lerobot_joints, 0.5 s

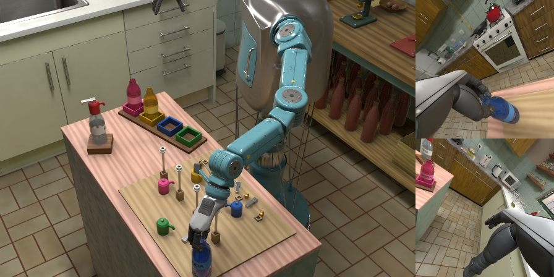R joints 26 122 -38 132 81 -30 40, 357 -426 1124, 0 0 -100, 100 0 0, 96, tips 15 -12 123, 21 106 124, 4 106 125. L joints 62 73 -58 44 68 -50 25, 448 760 1028, 0 0 -100, -64 -77 0, 19, tips 16 -30 124, 24 -63 125, 6 -64 125. Torso joints 397. Base. Camera 609 1622 2098, -16 -76 -63, -98 20 0
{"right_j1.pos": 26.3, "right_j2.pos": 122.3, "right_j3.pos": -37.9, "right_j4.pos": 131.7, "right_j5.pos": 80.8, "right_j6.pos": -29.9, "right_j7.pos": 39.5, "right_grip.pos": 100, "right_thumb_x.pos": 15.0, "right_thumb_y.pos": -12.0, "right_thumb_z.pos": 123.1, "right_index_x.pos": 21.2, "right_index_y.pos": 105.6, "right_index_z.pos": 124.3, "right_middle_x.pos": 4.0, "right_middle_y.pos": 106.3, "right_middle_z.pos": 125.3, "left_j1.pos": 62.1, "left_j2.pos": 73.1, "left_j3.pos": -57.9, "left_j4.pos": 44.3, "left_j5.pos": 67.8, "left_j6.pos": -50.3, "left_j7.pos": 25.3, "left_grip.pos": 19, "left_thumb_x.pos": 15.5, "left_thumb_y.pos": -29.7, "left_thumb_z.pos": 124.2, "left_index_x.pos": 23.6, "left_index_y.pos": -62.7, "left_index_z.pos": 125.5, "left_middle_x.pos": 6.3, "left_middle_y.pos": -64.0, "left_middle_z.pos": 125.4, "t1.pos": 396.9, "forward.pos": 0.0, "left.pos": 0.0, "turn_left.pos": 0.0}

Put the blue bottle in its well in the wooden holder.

{"right_j1.pos": 26.3, "right_j2.pos": 122.3, "right_j3.pos": -37.9, "right_j4.pos": 131.7, "right_j5.pos": 80.8, "right_j6.pos": -29.9, "right_j7.pos": 39.5, "right_grip.pos": 100, "right_thumb_x.pos": 15.0, "right_thumb_y.pos": -12.0, "right_thumb_z.pos": 123.1, "right_index_x.pos": 21.2, "right_index_y.pos": 105.6, "right_index_z.pos": 124.3, "right_middle_x.pos": 4.0, "right_middle_y.pos": 106.3, "right_middle_z.pos": 125.3, "left_j1.pos": 67.2, "left_j2.pos": 75.7, "left_j3.pos": -54.3, "left_j4.pos": 46.2, "left_j5.pos": 71.6, "left_j6.pos": -56.1, "left_j7.pos": 11.6, "left_grip.pos": 4, "left_thumb_x.pos": 16.3, "left_thumb_y.pos": -37.3, "left_thumb_z.pos": 122.2, "left_index_x.pos": 23.6, "left_index_y.pos": -57.6, "left_index_z.pos": 124.4, "left_middle_x.pos": 6.4, "left_middle_y.pos": -60.0, "left_middle_z.pos": 123.5, "t1.pos": 397.0, "forward.pos": -0.1, "left.pos": 0.1, "turn_left.pos": 0.0}
